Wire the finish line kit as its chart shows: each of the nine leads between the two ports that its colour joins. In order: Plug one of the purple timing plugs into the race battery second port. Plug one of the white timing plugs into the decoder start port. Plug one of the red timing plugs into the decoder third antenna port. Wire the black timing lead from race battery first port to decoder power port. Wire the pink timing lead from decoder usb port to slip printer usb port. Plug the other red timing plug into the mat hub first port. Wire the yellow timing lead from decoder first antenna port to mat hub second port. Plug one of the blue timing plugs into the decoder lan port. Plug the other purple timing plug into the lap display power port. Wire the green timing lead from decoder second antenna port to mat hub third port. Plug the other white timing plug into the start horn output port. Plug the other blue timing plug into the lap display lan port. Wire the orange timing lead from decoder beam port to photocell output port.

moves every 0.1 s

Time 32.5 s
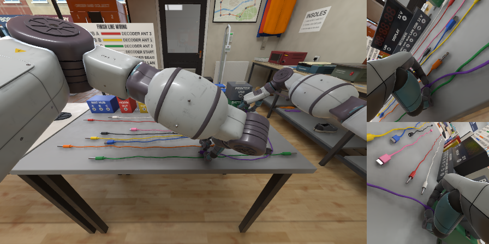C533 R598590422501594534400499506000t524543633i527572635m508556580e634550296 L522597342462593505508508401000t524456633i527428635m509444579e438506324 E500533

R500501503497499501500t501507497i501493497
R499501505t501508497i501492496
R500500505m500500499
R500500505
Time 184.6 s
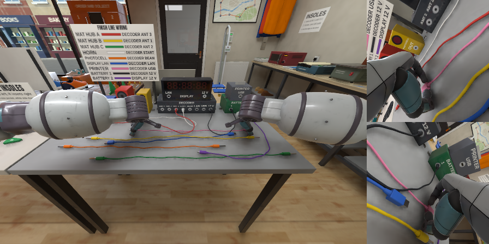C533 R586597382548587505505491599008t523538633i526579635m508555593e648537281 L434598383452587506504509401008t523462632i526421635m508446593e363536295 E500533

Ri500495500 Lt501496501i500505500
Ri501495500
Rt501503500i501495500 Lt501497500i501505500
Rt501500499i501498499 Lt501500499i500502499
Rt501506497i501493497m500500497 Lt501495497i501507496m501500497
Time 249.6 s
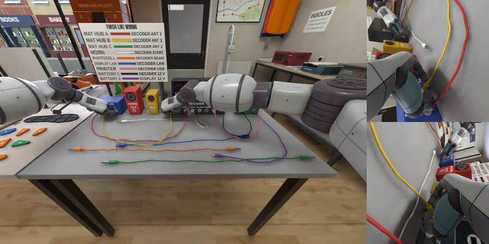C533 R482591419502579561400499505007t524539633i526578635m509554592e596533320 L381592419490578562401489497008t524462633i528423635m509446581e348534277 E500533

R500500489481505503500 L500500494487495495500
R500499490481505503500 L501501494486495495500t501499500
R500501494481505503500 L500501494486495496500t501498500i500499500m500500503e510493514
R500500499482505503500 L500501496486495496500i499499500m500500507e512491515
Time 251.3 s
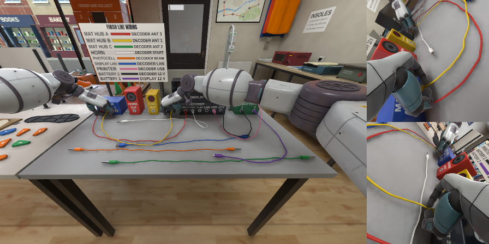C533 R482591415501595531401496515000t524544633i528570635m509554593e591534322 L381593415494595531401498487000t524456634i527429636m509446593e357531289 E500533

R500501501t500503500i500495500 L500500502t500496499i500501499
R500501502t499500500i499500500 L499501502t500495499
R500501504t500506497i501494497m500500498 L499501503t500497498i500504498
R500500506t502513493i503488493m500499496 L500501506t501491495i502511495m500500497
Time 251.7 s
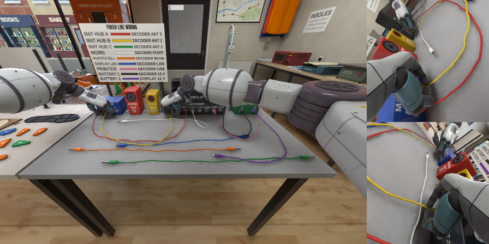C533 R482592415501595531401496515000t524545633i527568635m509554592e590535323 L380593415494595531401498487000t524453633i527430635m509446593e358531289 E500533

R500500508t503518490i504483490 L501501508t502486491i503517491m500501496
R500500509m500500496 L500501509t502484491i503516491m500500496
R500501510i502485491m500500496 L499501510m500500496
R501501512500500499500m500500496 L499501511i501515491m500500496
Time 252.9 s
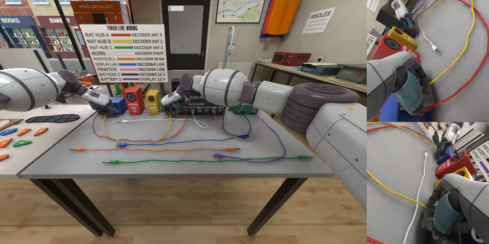C533 R481592420502595531401497514000t525545633i528565634m509555580e586537325 L381593420494595531401498487000t526453632i528432634m509445579e362532295 E500533

R502501504e501495500 L499501503
R502501504 L499501503
L499501503
hold
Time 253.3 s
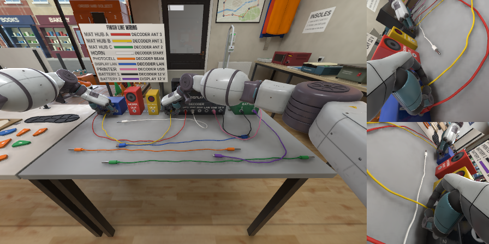C533 R481592419502595531401497514000t525546633i528566634m509556578e587535324 L381593419494595531401498487000t526453632i528432634m509444578e361532293 E500533

hold
R502500503t502516492i503488493m500499502 L499501503t501486493i502514492m500501501
R502500501t501508496i501496497m500499506 L499501501t500494497i501506497m500501506
Rt500499499i500506500m500499510 Lt499503500i499496500m500503510
R501498500t500496500i499509501m500501509 L499500500t499506501i498493501m500500509
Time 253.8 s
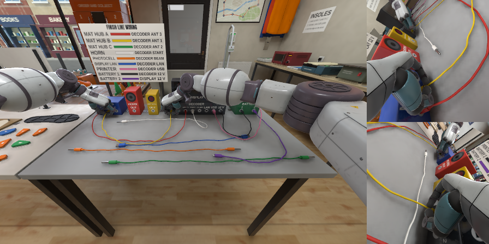C533 R482592419502595531401497515000t525546633i528568634m509555584e588535324 L381592419494595531401498487000t525453632i528431635m509446584e361532293 E500533

R500494499t500495501i499508502m500500508 L499496499i498493501m500499508
R500489499t500498501m500499505 L499491499t499503501i499497501m500499505e499492497
R500484499502500500500t499497500i499504500e505490497 L499484499502500499500t499505501i499497500
R500480499505500500500i499502500e506485496 L500478499505500499500e491493489
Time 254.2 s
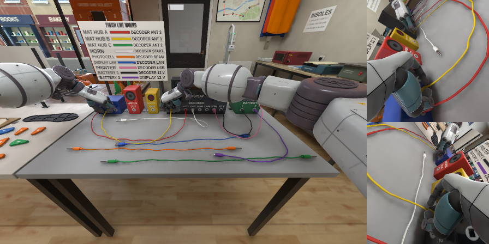C533 R482587417502595531401497515003t524542633i527576636m509554592e589532323 L381588418494595532401499487004t524459633i527425636m509445592e360528291 E500533

R499472499510500501500t500497500e511480494 L500473498509499498500t500502500e484496481
R500480494511500500500 L499480493511499497500i500499500e478502474
R500479495513501500500 L499478494514500497500e476501471
R500480494513501500500 L500481493513500497500e478504471
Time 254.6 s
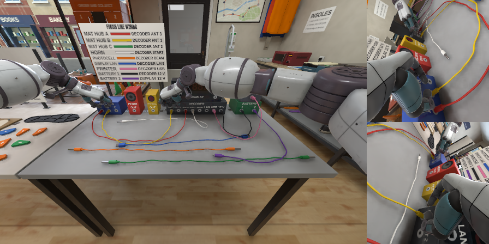C533 R482577417502589546401494515007t524539633i526578636m509554593e594525320 L381579417497589546401504486007t524461633i526423635m509445593e352528282 E500533

R500487495508500500500 L500487495509500498500e486503482
Le495500494
R500501501500500500500
hold
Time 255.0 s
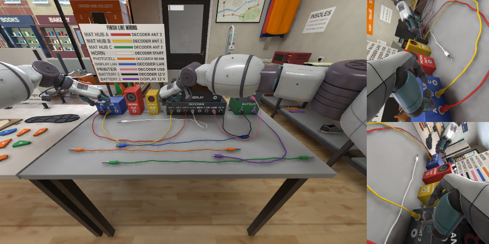C533 R482574417502585552401493515007t524539633i526578636m509554593e597523319 L381576417498585553401506486007t524461633i526423635m509445593e349529277 E500533

hold
R508499492500503501500t500501500i500499500 L504498491t500501500i500499500
R519498485499506501500 L508496481
R531496479499509502500 L512494474500496499500
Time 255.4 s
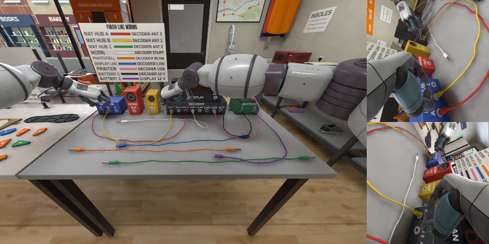C533 R485575414504585552402493519006t524539633i526577636m509554593e601521317 L382576413498585553401506486008t524461633i526422635m509445593e347529274 E500533

R537495475499512502500 L513494472499491499500t500501500
R542496473498513502500 L514495472499486498500
R545496473498514502500e539491475 L515496473499484498500e486490469
R547496475498514502500e538492473 L515497474499484498500
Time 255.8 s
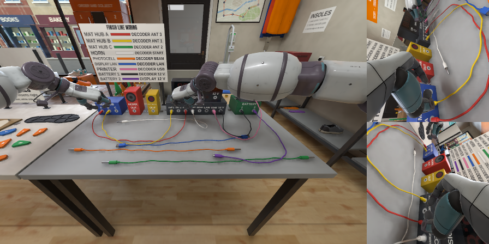C533 R503573403510586549408490537005t524540633i526577636m509554593e618518307 L388573402490586551406508468008t524462633i526422635m509445593e340526261 E500533

R548495476498513502500e538495471 L516496475499483498500
R549495477497513503500e537498470 L517497475499483498500
R549496478497513502500 L517498475498483498500e492505482
R549495480498513502500 L517497476498483498500e493508485
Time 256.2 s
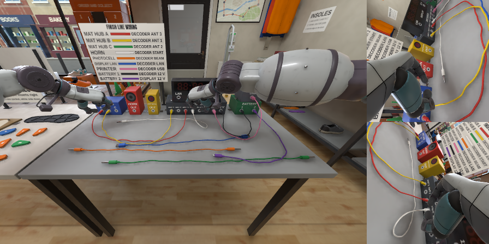C533 R523570392515588545417487554005t524540633i526577636m509554593e633517294 L394572391481587546416510446008t524462633i526422635m509445593e336524252 E500533

R550497481498513502500 L516500477499483498500e495508489
R551496483497512502500 L518498479500483498500e497505493
R552495483497512501500 L519499478499483498500e499502497
R552495484498512501500 L519498479499482498500e501497501
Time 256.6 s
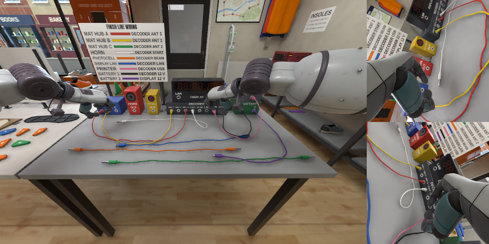C533 R545568384519590539428486568005t524540633i526577636m509554593e647518280 L401571381473588539433511427008t524462633i526422635m509445593e334526248 E500533

R552496485498512501500 L519499479499482499500
R552495486498511502500 L519500480498483499500
R552495486498512502500e522506464 L519502481498483498500
R552496486498512502500e519505465 L518504482499483498500
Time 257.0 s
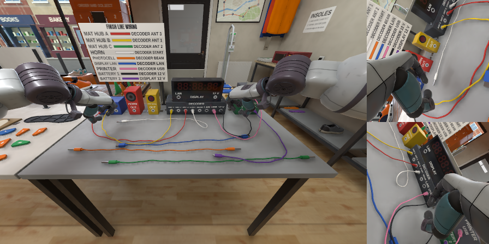C533 R567566377523591534441485580005t524540633i526577636m509554593e657522264 L409571372467590529453512412009t524462633i526422635m509445593e335524250 E500533

R552496486498512501500e517506466 L516505482499483499500
R552495485498513502500 L515506482498483499500
R552495485498514502500 L515506483498482499500
R552495486497515502500 L515507484498482499500
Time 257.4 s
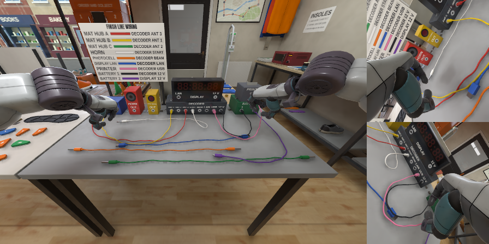C533 R589564371525593527458485589005t524540633i526577636m509554593e665526249 L415574364463591519477511403009t524462633i526422635m509445593e338522257 E500533

R552496486497515502500 L514508485498483499500
R551495485498516502500e509507471 L513510486498483499500e514491525
R550495484498517502500 L512512485498483499500e515491525
R546495485498517502500 L512513486498482499500e514492525
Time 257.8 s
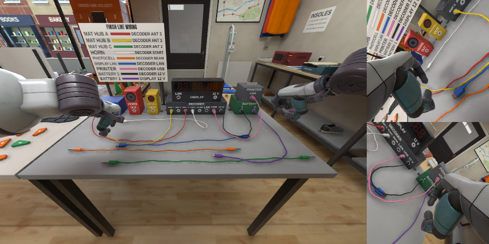C533 R611563364526595518480487597005t524540633i526577636m509554593e669530236 L421578357462592509502510401009t524462633i526422635m509445593e343519266 E500533

R540497487498515502500 L511514487498484499500e515494524
R531497490498512502500 L510514488498489499500
R522497493498510501500 L507512490
R511498496 L504508493
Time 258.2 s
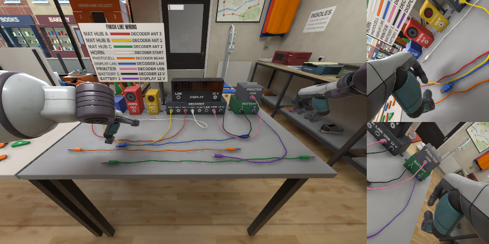C533 R625562359525596511499489599005t524540633i526577636m509554593e670532230 L425583351463593501519509402009t524462633i526422635m509445593e347518273 E500533

hold
L500501500
hold
hold
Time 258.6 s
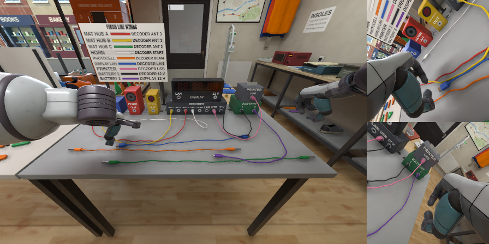C533 R626561358526596510500489599005t524540633i526577636m509554593e670532230 L425584351463593501518508402009t524462633i526422635m509445593e348519273 E500533

hold
L506505503502501503500
L511512506505502506500
L514521507507503509500
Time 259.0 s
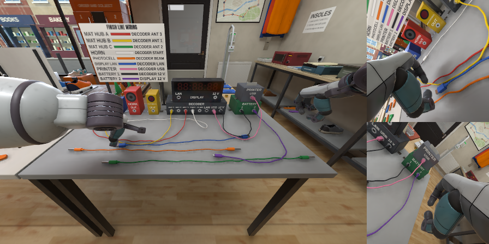C533 R626561358526596510500489599005t524540633i526577636m509554593e671532230 L428587353457590506516514402009t524462633i526422635m509445593e350519277 E500533

L512526506507504510500
L508525503505503507500e514506519
L503519501504501503500
L501510500507500501500
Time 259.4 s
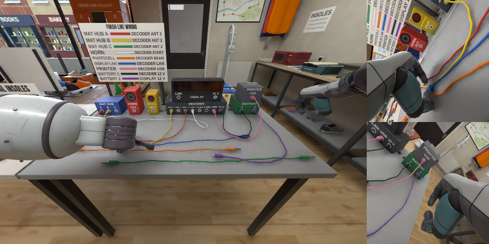C533 R626561358526596510500490599005t524540633i526577636m509554593e670532230 L430596354450586514512522403009t524462633i526422635m509445593e355522285 E500533

L500505498509500501500
L500502496507500501500
L500503494
L500502493
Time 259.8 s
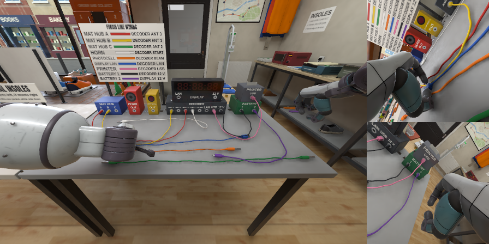C533 R626561358526596510500490599005t524540633i526577636m509554593e670532230 L431596353449584521512530405006t524459632i526422635m509445593e355524285 E500533

L500502492t501503502
L500502492t501504502
L500502492499500500500t501505503
Re500500499 L500504495492500499500e500495499
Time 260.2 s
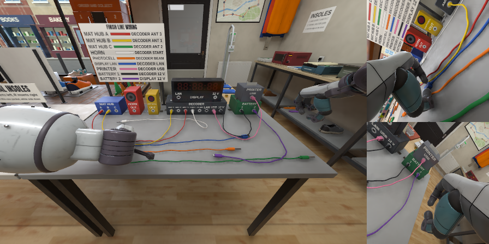C533 R626561358526596510500489599005t524540633i526577636m509554593e670532230 L431596350450584520512529405005t524459632i526422635m509445593e355525285 E500533

L500506499485500499500t501506503e501492500
L500506500484500499500t501507503e502493501
L500507500487501499500t501508503
L500506499492501499500t501500502
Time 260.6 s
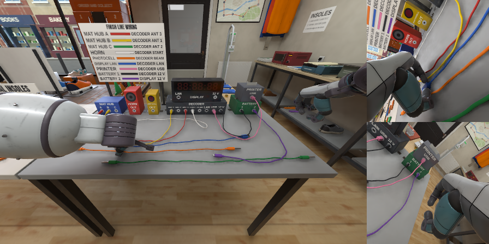C533 R626561358526596510500490599005t524540633i526577636m509554593e670532230 L431598350451587503511510401006t523459631i526422635m509445593e355522285 E500533

Lt501499502
hold
Lt501499502
Lt501499502
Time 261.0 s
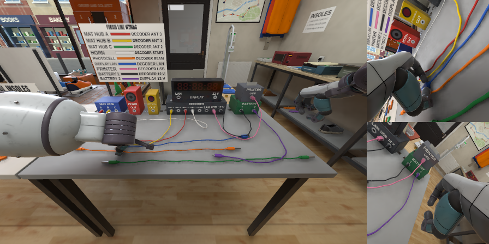C533 R626561358526596510500489599005t524540633i526577636m509554593e670532230 L431598350451587502511509401002t523456632i526421636m509445593e355522285 E500533

Lt501502501i500502499
Lt502497499i501508497m500500497
Lt503492496i502513494m500501496
Lt503490496i502513494m500500496
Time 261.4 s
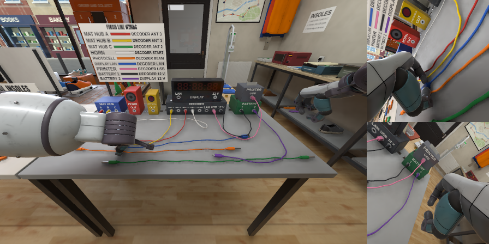C533 R626561358526596510500489599005t524540633i526577636m509554593e670532230 L431598350451587502511509401001t523456631i527424634m509446589e355522285 E500533

Lt503489496m500500496
Lm500500496
Lm500500496
Lm500500496
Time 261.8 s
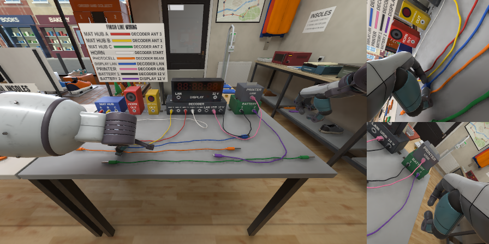C533 R626561358526596510500489599005t524540633i526577636m509554593e670532230 L431598350451587502511509401000t523456631i527424635m509445584e355522285 E500533

L498501500
L498498500m500500496
L495494499
L488490497
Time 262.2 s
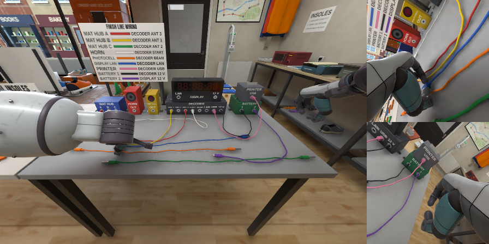C533 R626561358526596510500490599005t524540633i526577636m509554593e670532229 L430596349451587502511508401001t524456632i527424635m509445580e355521283 E500533

L479487495t502488495i502513494m500499498
L469487494e478499468
Re500503501 L463488494e475500462
L460489495e476503459
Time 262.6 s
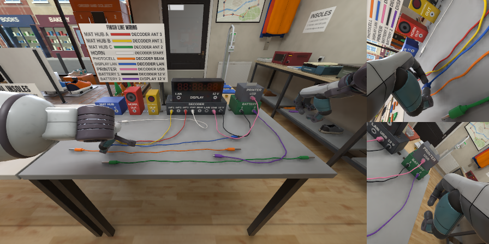C533 R626561358526596510500489599005t524540633i526577636m509554593e671532230 L417591347451587502511509401001t523456632i527425635m509444578e346521271 E500533

L459491496
L458491496
L459492496
L461494497
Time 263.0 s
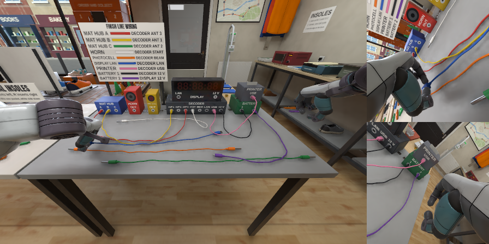C533 R626561358526596510500489599005t524540633i526577636m509554593e671533230 L399587345452587502511508401001t523456632i527425635m509444578e336526253 E500533

L467495498500499501500
L474496498
L485494501
L496489506
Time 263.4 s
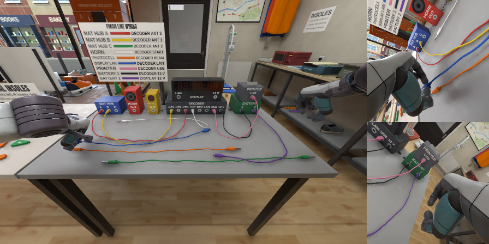C533 R626561358526596510500489599005t524540633i526577636m509554593e671533230 L390584345451587502512508401001t523456632i527425635m509444578e332530243 E500533

L507482511500501500500
L514478516500503500500
L519477518500507500500
L521480519500513500500
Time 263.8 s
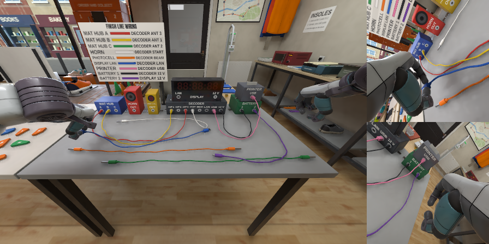C533 R626561358526596510500490599005t524540633i526577636m509554593e670533230 L396576352451587505505508400001t523456632i527425635m509444578e334526248 E500533

L524483519500517500500
L527485519500518500500
L532487521500518499500
L536488523500518499500
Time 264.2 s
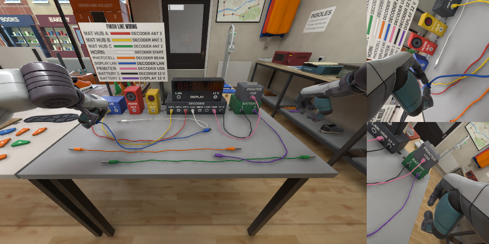C533 R626561358526596510500489599005t524540633i526577636m509554593e671533230 L408569361454587517479508403001t523456632i527425635m509444578e337523254 E500533

L540490523500519499500e510490520
L543491524500519499500e513486523
L545492524501518499500
L547494524500518499500
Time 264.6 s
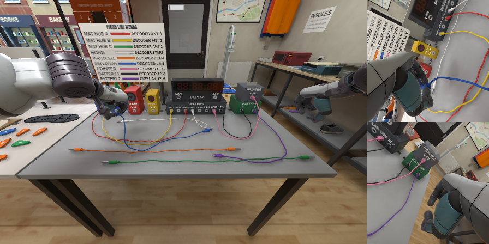C533 R626561358526596510500490599005t524540633i526577636m509554593e670533230 L427566371460587528454508411001t523456632i527425635m509444578e342518264 E500533

L548496523500518499500e517493528
L548496522500518499500e519492528
L549497520500518499500e519493527
L550497518500517498500e521492527
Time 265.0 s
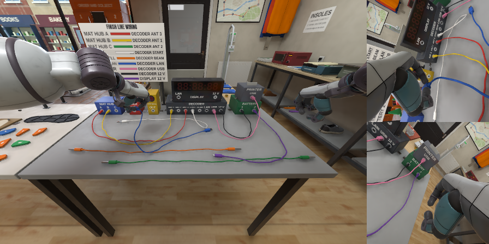C533 R626561358526596510500490599005t524540633i526577636m509554593e671533230 L448564381468588536433507426001t523456632i527425635m509444578e351514277 E500533

L551498516500517498500e522494527
L551499515500518499500e524496528
L551501514500518499500e523497526
L551502512500517499500e524499526
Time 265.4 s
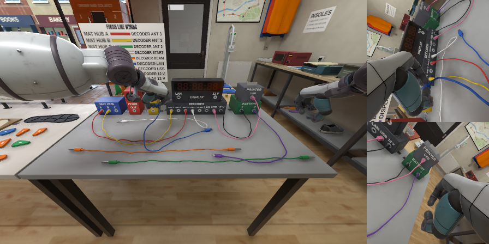C533 R626561358526596510500490599005t524540633i526577636m509554593e671533230 L470563387479588543417507444001t523456632i527425635m509444578e361512288 E500533

L552503510500517499500e525501526
L553502509500517499500e527501526
L553504508500517499500e529502526
L552505507500517499500e530502525
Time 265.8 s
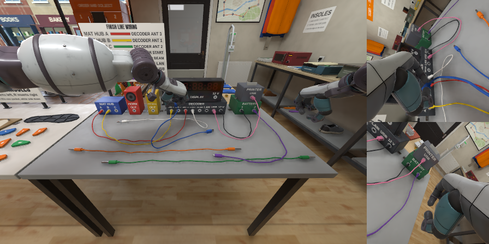C533 R626561358526596510500490599005t524540633i526577636m509554593e670533230 L492565391490588546406507466001t523456632i527425635m509444578e374512300 E500533

L551505508500518499500e531506525
L550506510500518499500e533512526
L548508513500517499500e533516525
L546510516500514499500e536517525
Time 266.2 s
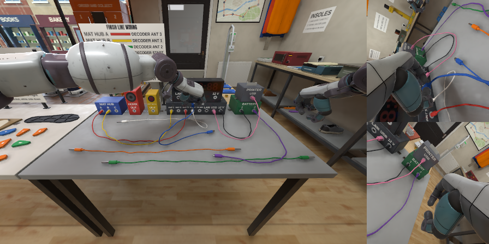C533 R626562358526596510500490599005t524540633i526577636m509554593e670533230 L514567396502588547401508490001t523456632i527425635m509444578e388516311 E500533

L545512520500509499500e540515524
L544514525e543516523
L539514529e544514521
L531516530e538513516
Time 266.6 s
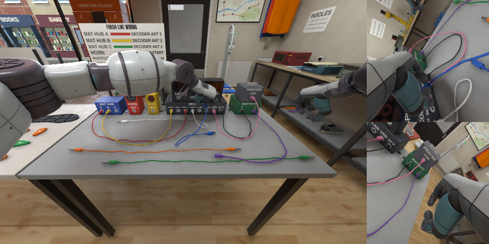C533 R626561358526596510500490599005t524540633i526577636m509554593e670532230 L531573406505589546400508496001t523456632i527425635m509444578e406522321 E500533

L521514528e531512512
L513511523e522512508
L506506515e512507504
hold
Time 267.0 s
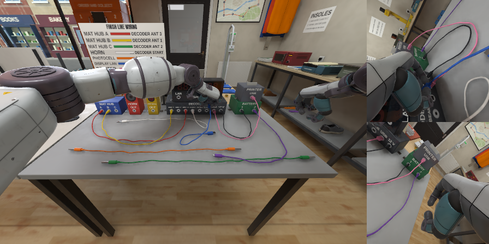C533 R626561358526596510500490599005t524540633i526577636m509554593e670533230 L537577415505589546400508496001t523456632i527425635m509444578e417526325 E500533

hold
hold
L500500500
hold
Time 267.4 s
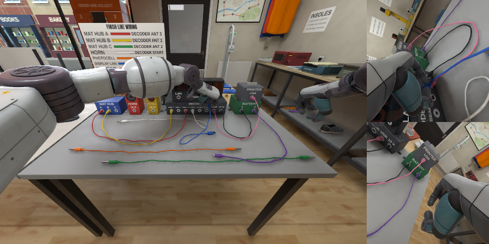C533 R626561358526596510500489599005t524540633i526577636m509554593e671533230 L537577415505588547400508496001t523456632i527425635m509444578e417526325 E500533

hold
L500508499501501500500
L500517497
L500526498502501499500
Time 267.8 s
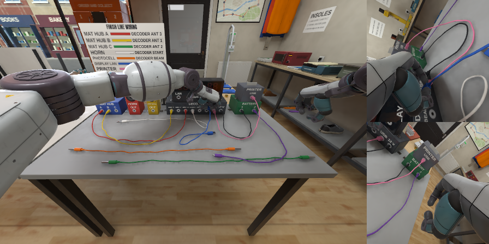C533 R626561358526596510500489599005t524540633i526577636m509554593e671533230 L537582414506588548400508497001t523456632i527425635m509444578e416528325 E500533

L500527502503501499500e497512500
L500523506503502500500
L501514509503502500500
hold
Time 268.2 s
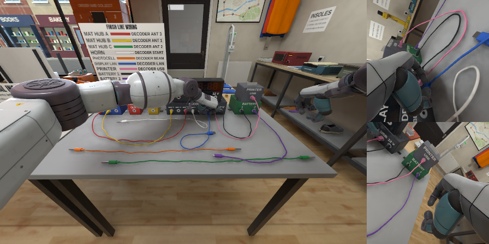C533 R626562358526596510500490599005t524540633i526577636m509554593e670533230 L537590417507586551400509499001t523456632i527425635m509444578e417534325 E500533

L500503502
hold
hold
hold
